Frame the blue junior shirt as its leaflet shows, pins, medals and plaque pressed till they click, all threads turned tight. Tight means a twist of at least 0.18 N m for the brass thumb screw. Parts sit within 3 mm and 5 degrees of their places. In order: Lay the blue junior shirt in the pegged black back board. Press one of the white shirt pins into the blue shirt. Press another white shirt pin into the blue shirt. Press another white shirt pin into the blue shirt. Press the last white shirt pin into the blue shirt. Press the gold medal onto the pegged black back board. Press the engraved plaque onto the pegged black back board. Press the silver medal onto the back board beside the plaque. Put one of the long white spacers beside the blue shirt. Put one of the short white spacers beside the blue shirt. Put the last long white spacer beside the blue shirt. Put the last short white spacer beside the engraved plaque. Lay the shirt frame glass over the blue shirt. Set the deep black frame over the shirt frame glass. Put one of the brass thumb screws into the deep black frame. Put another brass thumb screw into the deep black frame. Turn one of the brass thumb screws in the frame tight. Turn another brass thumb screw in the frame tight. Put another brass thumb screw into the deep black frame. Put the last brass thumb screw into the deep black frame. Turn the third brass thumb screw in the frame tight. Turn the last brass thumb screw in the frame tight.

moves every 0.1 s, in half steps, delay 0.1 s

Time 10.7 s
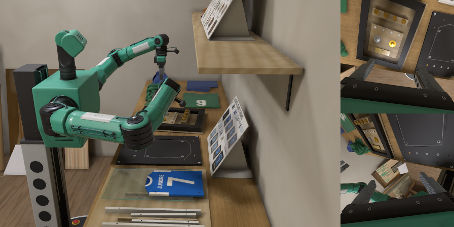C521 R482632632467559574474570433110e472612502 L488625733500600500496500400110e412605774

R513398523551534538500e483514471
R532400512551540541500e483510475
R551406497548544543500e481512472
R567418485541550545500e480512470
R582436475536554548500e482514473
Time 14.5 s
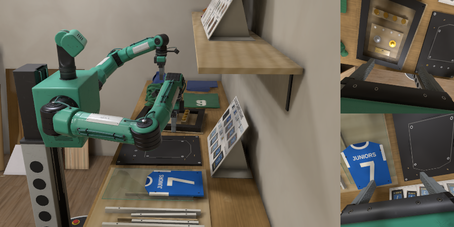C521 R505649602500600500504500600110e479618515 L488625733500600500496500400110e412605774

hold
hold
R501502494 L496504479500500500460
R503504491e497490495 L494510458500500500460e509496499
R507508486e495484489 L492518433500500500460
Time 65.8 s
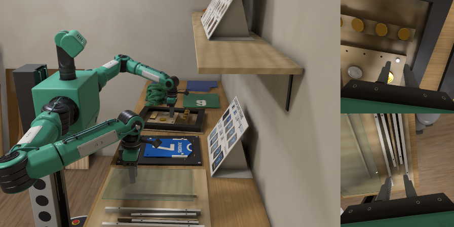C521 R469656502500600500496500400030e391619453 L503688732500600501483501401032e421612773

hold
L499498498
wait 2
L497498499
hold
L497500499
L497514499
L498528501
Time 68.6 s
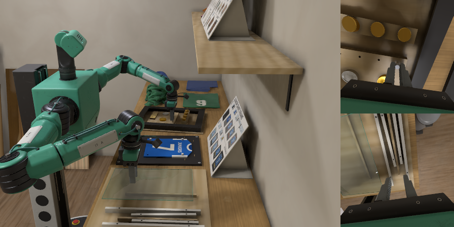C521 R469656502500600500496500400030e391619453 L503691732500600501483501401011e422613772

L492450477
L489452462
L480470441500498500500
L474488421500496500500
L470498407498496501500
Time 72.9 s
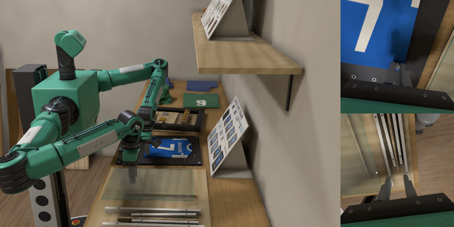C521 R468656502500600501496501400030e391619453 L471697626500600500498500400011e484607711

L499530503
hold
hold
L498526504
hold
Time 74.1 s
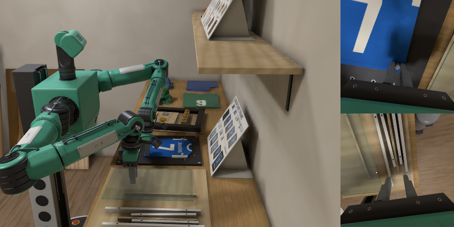C521 R469657501500600501496501400030e391619453 L471699627500600501498501400023e484607711

hold
L496496501
L497484502
L498470501
L499456503
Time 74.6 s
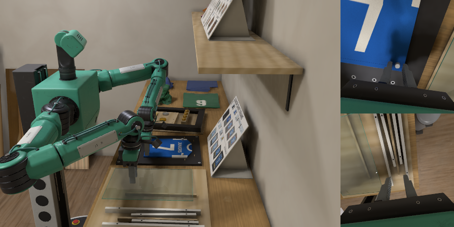C521 R469656502500600501496501400030e391619453 L471696626500600500498501400025e484606711

L499446503
L498448501
L497458502
L498470501
L498480501
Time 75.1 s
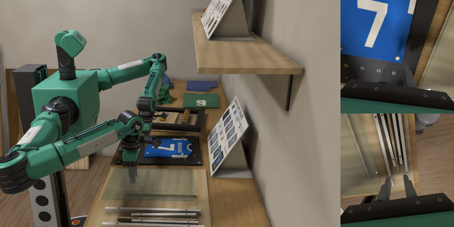C521 R469656502500600501496501400030e391619453 L471684626500600500498501400025e482599714

hold
hold
hold
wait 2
B497507497
B492518493
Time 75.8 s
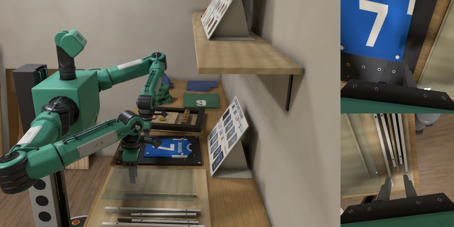C521 R469656502500600501496501400030e391619453 L471683626500600501498501400025e481598714

B487531488
B482541484
B479550480
B477555478
B476557478
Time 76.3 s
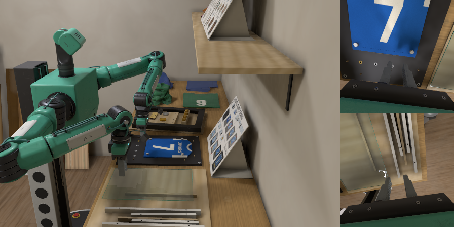C521 R456656515500600501491501400030e376619470 L465683640500600501493501400025e479598727

B476555478
B479551480
B482543483
B486533487
B491521491
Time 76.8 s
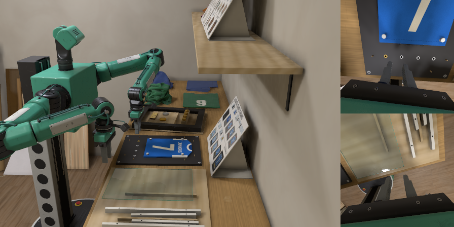C521 R438656538500600500483500401030e354619499 L456682662500600500485500401025e477598746

R498502497500500500500
hold
hold
R497498499
hold
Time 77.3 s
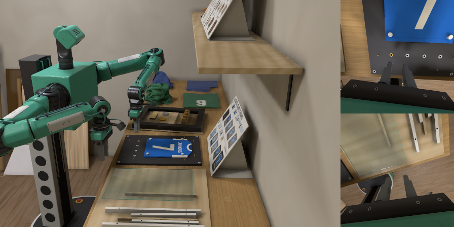C521 R435657541500600500482500402030e350619504 L455683665500600501483501401025e477598750

hold
L499498503
hold
hold
hold
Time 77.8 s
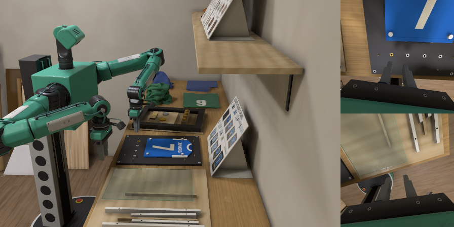C521 R434656542500600500482500402030e350619505 L455683665500600501483501401025e477598750

L506498520500500500539
L515500541
L526500564
L534500583
L540502596e456504608
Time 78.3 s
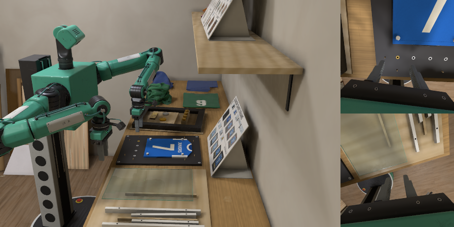C521 R434657542500600500482500402030e350619505 L459683675500600501483501401064e473599765

L543502601e448506606
L544500603e441512604
L542502604e435514598
L542502604e433516587
L544502603e431518581
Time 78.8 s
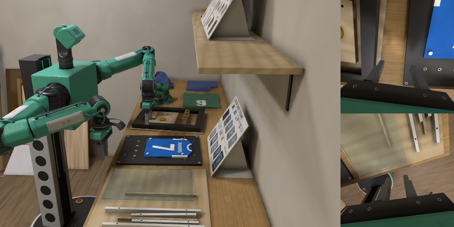C521 R434657542500600500482500402030e350618505 L470683700500600500483500401064e460601788

L544500603e430514572
L543502601e434518563
L542502597e440518551
L538502590e447516543
L531508573e459514532
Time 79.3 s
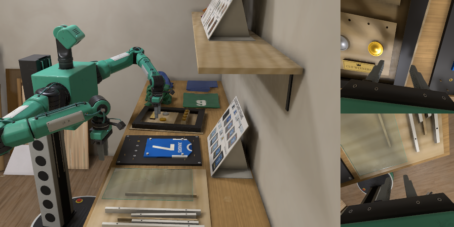C521 R434656542500600500482500402030e350618505 L483684730500600500483500401064e438607810

L523514557e473512520
L514516536
L509512521
L504506509
hold
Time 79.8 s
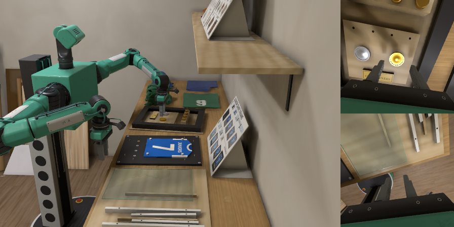C521 R434656542500600500482500402030e350618505 L488687741500600501483500401064e434610813

hold
hold
hold
L497498499
L496498498
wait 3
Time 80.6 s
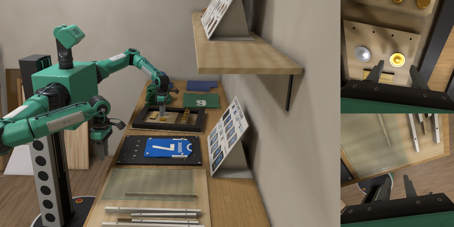C521 R434656542500600500482500402030e350618505 L488688741500600501483501401064e434610813

L498514501
L500530500499500498500
L500536500
L500530500
L498524501
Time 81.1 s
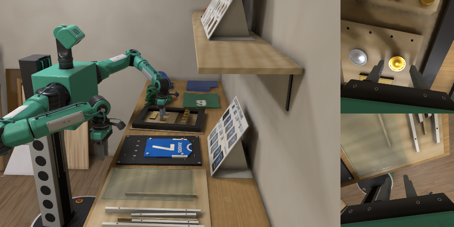C521 R434656542500600500482500402030e350618505 L488695741500600500483500401064e435612812

L498518501
hold
hold
L498498501500500500460
L498498501500500500460
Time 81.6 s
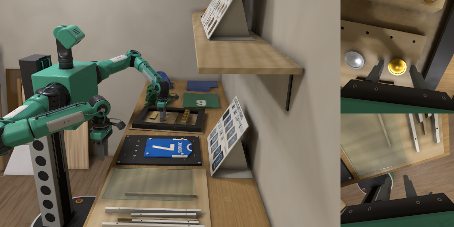C521 R434656542500600500482500402030e350618505 L488697741500600500483500401064e435612812

L498498501500500500460
L497498499500500500490
L497498499500500500490
L500498500500500500490
hold
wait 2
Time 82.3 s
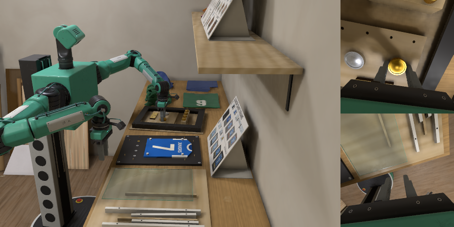C521 R434656542500600500482500402030e350618505 L489697741500600500484500401042e436612812

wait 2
L497482499
L497464499
L494450494e496482501
L490448485
L485454469
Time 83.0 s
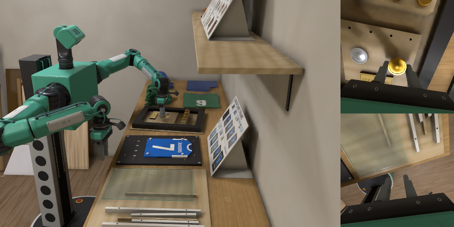C521 R434656542500600500482500402030e350618505 L488689740500600500484500401042e434610812

L476466453500498500500
L468480433500496500500
L458492415500496500500e555482459
L453498407500494500500e565478445
L453500404498494501500e567480439
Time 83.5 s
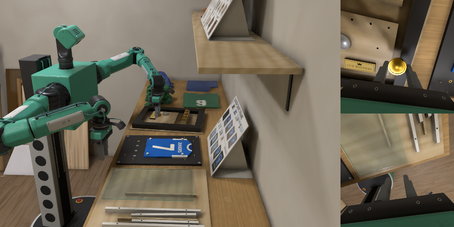C521 R434656542500600500482500402030e350618505 L479683720501600501487501401042e446605803

L453500404498494501500e569484430
L453498404498494501500e569484423
L452498402498494501500e568484414
L453498404500494500500
L452498405499494498500
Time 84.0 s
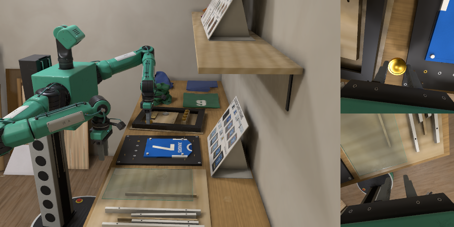C521 R434657542500600500482500402030e350619505 L468684696500600501492501400042e461601786

L453502407497494499500
L459514419498494501500e547504404
L468528433e539514414
L476538453e527522436
L485544474e517528457
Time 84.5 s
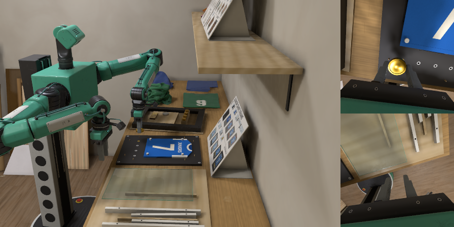C521 R434657542500600500482500402030e350618505 L457688673500600501497501400042e475601760

L492534488
L494520494
L496508498
L498502501500498500500
hold
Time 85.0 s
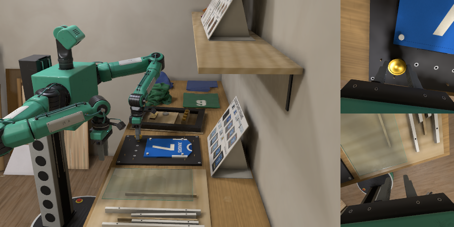C521 R434656542500600500482500402030e350619505 L456695670500600500497500400042e478606753

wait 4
L499498503
hold
hold
L498510504
L498520504
L497522502
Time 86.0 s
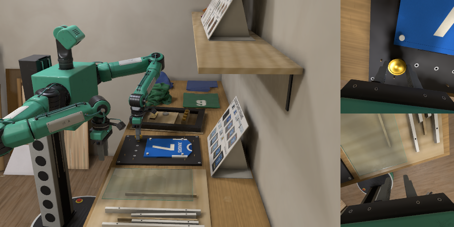C521 R434656542500600500482500402030e350619505 L456696670500600501498501400042e478607754

L498520501
L498520501
L499520503
L499524503
L498530504
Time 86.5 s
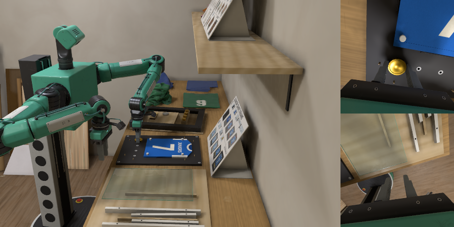C521 R434656542500600500482500402030e350619505 L456700670501600500498500400042e478610753

L498530504
hold
hold
L498516504
L498508504
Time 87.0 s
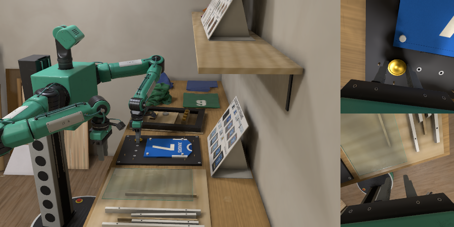C521 R434657542500600500482500402030e351619504 L456701670501600500498500400042e479610753

L498502504
L499498503500500500510e501494502
L499498503500500500509e501492497
hold
hold
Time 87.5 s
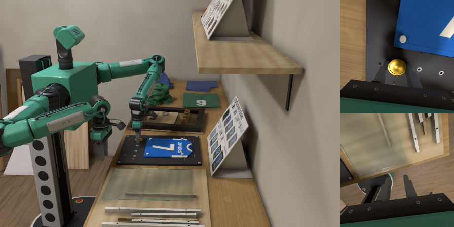C521 R434657542500600500482500402030e350619504 L456701670500600500498500400042e479610753

hold
L497498502
L497496502
L498482501
L501462504
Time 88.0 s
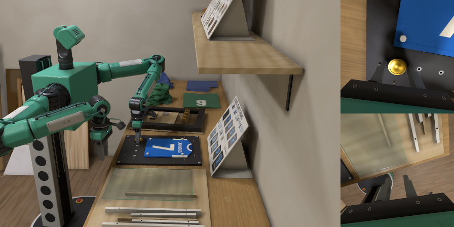C521 R434656542500600500482500402030e350619505 L456700670500600501498501400051e478609753

L502442513
L503432522500502500505
L503440529500508500500
L504458536500514500500e480472542
L507478543500522500500e479484548
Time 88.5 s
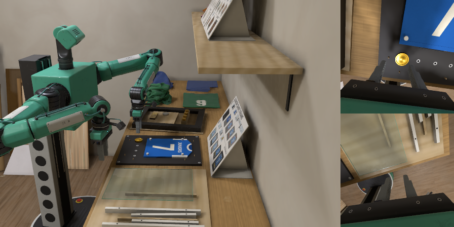C521 R434656542500600500482500402030e350619505 L457685675500600500494500400056e475601760

L509492549500528500500e477496551
L509500554500532500500
L510500558500536500500
L511500560500536500500
L511500560500536500500
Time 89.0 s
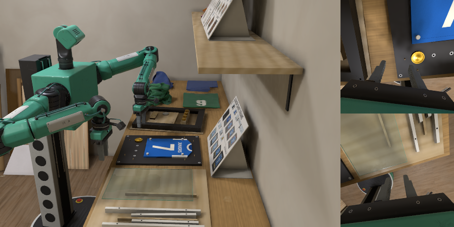C521 R434656542500600500482500402030e350619505 L460684691500600500462500407056e466600779

L510500558500538500500
L511500560500538500500e458502556
L511500560500536500500
L510500558501536497500
L510500558501536497500
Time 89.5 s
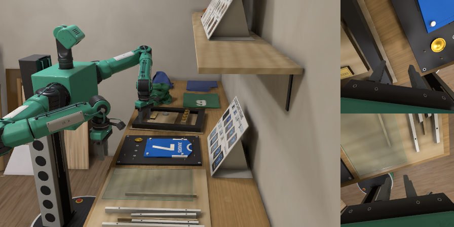C521 R434656542500600500482500402030e350618505 L463684705500600500435500424056e456601792

L511500560500538500500
L511500560500538500500
L510500558502536499500
L510498558502536499500
L513498559500536500500e448510537
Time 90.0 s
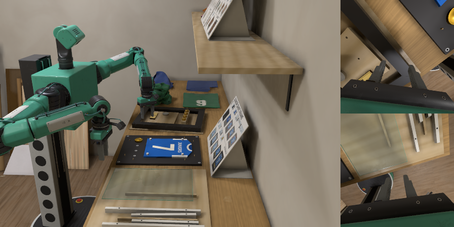C521 R434656542500600500482500402030e350618505 L466684722500600500411500453056e439607809

L513500559500538500500
L510500558502538499500
L510500558502536499500
L510500558500536500500
L510498558500536500500
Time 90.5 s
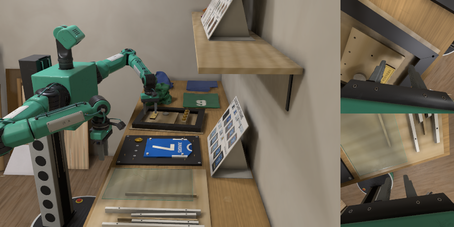C521 R434656542500600500482500402030e350619504 L469684737500600500401500483056e427610816

L510498556502536499500
L510500551502532499500
L508502545500526500500
L508508541500520500500
L508514541502514499500
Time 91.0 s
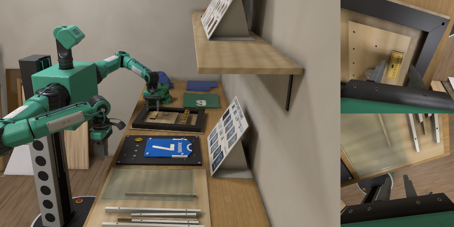C521 R434656542500600500482500402030e350619504 L472685752500600500401500514056e413616822

L504514531
L502510521500502500500
L501506509
hold
hold
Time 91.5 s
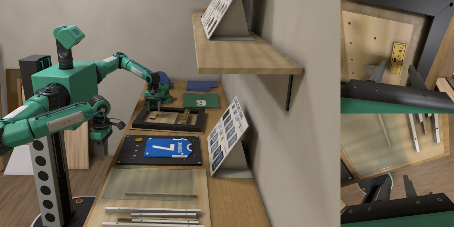C521 R434656542500600500482500402030e350619504 L473688756500600500401500517056e410618823

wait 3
L497498499
hold
L497498499
hold
hold
L498514501
L498528501
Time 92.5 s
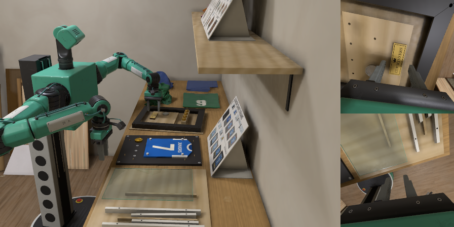C521 R434656542500600500482500402030e350619504 L473689756500600500401500517056e411618823

L498534501
L498532501
L498524501
L498518501
L498508501
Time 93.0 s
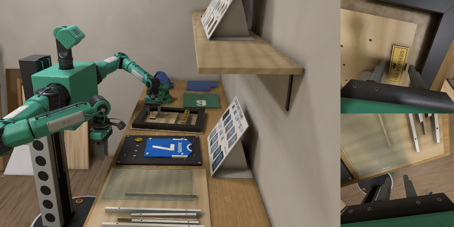C521 R434656542500600500482500402030e350619504 L473696756500600500401500517056e412618823

hold
hold
L497498499499500498460
L497498499499500498460
L498500501500500500460
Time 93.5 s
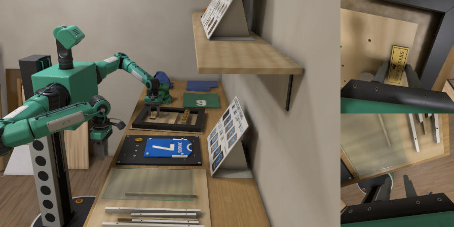C521 R434656542500600500482500402030e350619504 L473697756500600500401500517035e412618823

L498500501500500500490
L498500501500500500490
L498500501500500500490
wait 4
L498482501
L497466499
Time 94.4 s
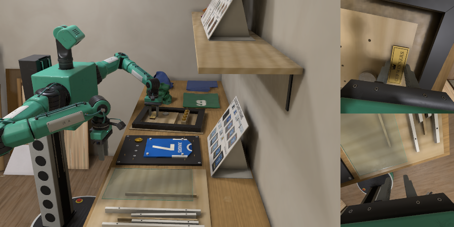C521 R434656542500600500482500402030e350619504 L473697756500600500401500517034e412618823

L497454492
L496448483
L493452468
L490464452500498500500
L487480430
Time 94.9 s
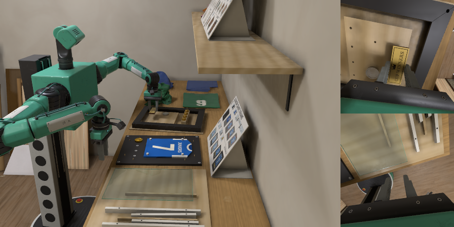C521 R434656542500600500482500402030e350619504 L472685751500600500401500517034e414616822

L483492413500496500500e579468464
L481498402500496500500
L480498398500496500500
L479500396498496501500
L480500398498496501500e599472425
